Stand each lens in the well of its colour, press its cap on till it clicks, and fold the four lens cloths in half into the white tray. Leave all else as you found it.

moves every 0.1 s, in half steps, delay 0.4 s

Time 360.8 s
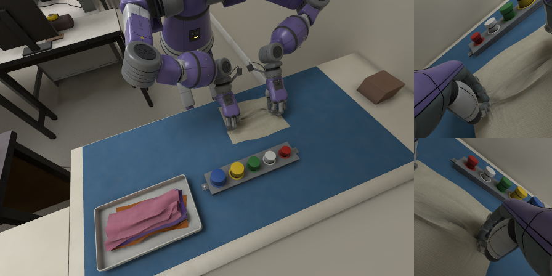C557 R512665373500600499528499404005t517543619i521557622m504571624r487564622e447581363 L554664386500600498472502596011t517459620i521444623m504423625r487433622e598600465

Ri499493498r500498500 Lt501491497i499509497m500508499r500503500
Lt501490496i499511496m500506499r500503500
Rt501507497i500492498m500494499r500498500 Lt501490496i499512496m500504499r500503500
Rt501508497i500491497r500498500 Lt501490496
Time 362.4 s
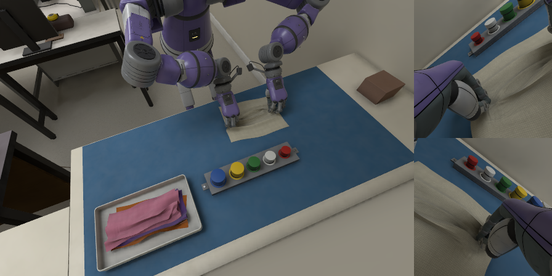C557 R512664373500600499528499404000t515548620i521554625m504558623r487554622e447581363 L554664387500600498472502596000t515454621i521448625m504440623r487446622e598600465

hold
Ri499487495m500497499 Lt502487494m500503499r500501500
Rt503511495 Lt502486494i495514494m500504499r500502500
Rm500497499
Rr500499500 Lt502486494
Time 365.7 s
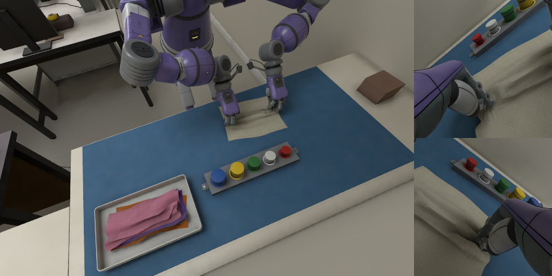C557 R511662373500600500528500404000t513549621i521552626m504554624r487549622e446580363 L554663387501600499472502596000t514449620i525456624m504444623r488452622e598599466

R500504500 L500504500
R500506500
hold
R500504500 L500504500
R500506500
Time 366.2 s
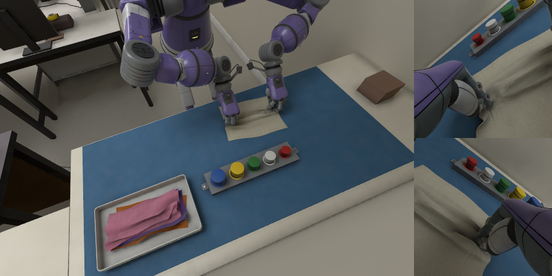C557 R511663373500600500528500404000t513549621i521552626m504554624r487549622e446580363 L554663387501600498471502596000t514449620i525456624m504445623r488452622e598599466

R500500500 L500500500
hold
hold
hold
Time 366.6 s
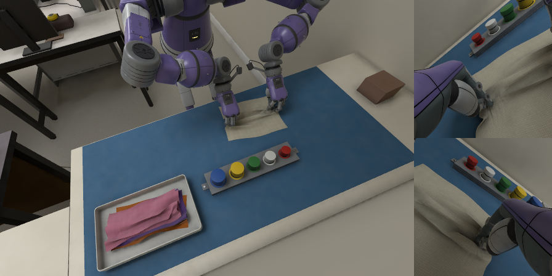C557 R511664373500600500528500404000t513549621i521552626m504554624r487549622e447581363 L554663387501600498472502596000t514449620i525456624m504445623r488452622e598600466

hold
Rt505512495i499487495 Lt503491496
Rt503496502i500502500m500510502r499514504 Lt502507503i497494502m500489503r498487504
Rt502463507i501529504m500533505r498533505 Lt501538508i498466506m500472505r498467505
Rt500445503i500547500m500547502r499551500 Lt499560504i499445502m499453502r497447500
Rt501446499i499548497r501540497 Lt502559499i498448498m501458499r501459497
Rt501461493i498536491m500529496r503524496 Lt502543492i497467494m501467495r503477496
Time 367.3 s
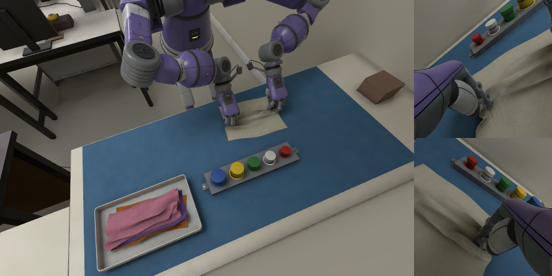C557 R511664373500600500528500404000t513549621i521552626m504554624r487549622e447581363 L554663387501600498472502596000t514449620i525456624m504445623r488452622e598600466

Ri499515495m500515496r502512497 Lt502517495i498488496m501482495r502490497
Rt501495499i500504499m500505499r500505498 Lt500502500m500497499r501495498
Rt500503501 Lt499495502m500505501
Rm500497501 Lm500507502
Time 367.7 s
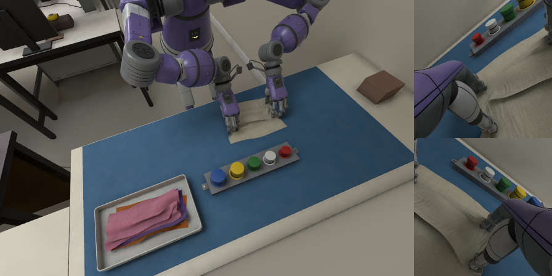C557 R511663373500600500528500404077t514502626i522593628m504596628r486596625e447581363 L554663387501600498471502596081t514501626i523406628m503402627r485403625e598600466

Lt500497501
R500502500m500499500 L500502500
R500504500 L500504500
R500504500
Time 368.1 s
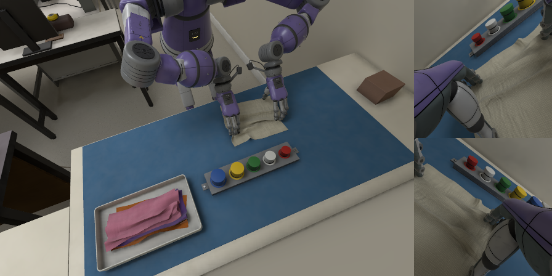C557 R511664373500600500528500404096t515485622i521606624m504608625r487606622e447581363 L554663387501600498471502596096t515515622i521394624m504390624r487394622e598600466

R500504500 L500504500
R500506500 L500504500
R500506500 L500506500
hold
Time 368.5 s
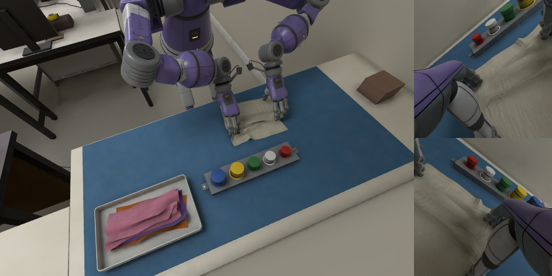C557 R511664373500600500528500404096t515488623i521606624m504606625r487607621e447581363 L554663387501600498471502596096t515512623i521394624m504393625r487393621e598600466

L500504500m500501501
hold
hold
L500504500
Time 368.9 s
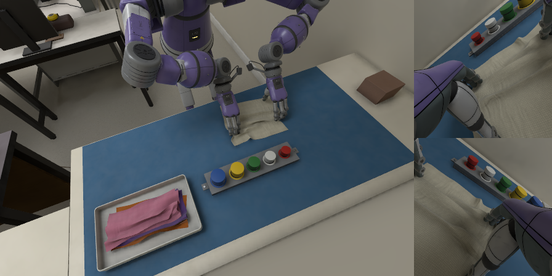C557 R511664373500600499528499404096t515488623i521606624m504606625r487607621e447582363 L554664387501600498471502596096t515512623i521394624m504393625r487393621e598600466

hold
R500506500
Rm501500501 Lm500502500
R500504500
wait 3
L500506500
hold
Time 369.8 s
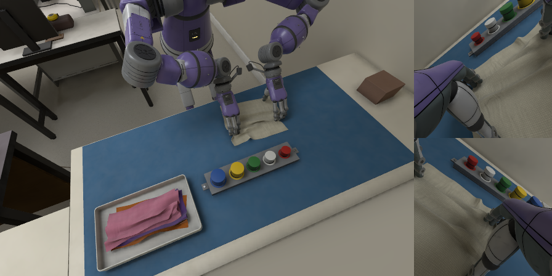C557 R511664373500600499528499404096t515488623i521606624m504606625r487607621e447582363 L554664387501600498471502596096t515512623i521394624m504393625r487393621e598600466

Rm501500500 L500504500
hold
Lt501500500i500501500
Li500502501m501502501
Li500503501
Lt501499500i500500501
Li500499500
Lt501498501
Li500499500
Lt501497501
hold
